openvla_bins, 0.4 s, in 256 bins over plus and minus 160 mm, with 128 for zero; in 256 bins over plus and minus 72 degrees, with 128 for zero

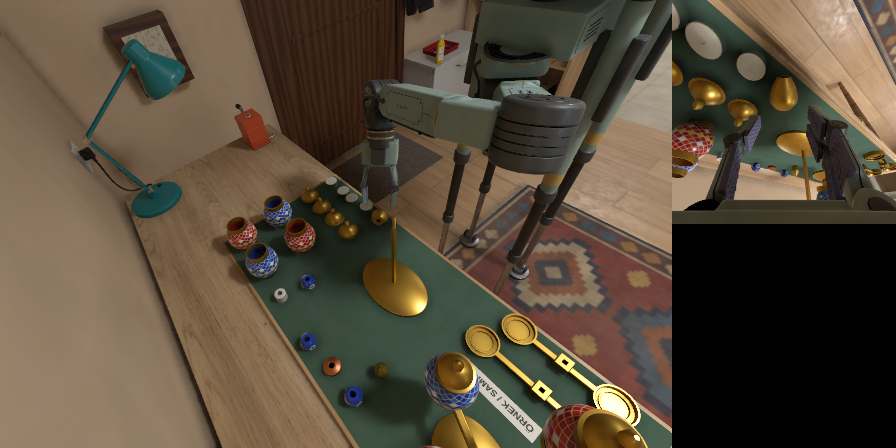R 112 -66 795, 4 91 41, 97 7 -24, 59. Base. Camera 664, -14 -65 -75

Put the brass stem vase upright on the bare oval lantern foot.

129 135 136 122 128 130 126 128 128 128
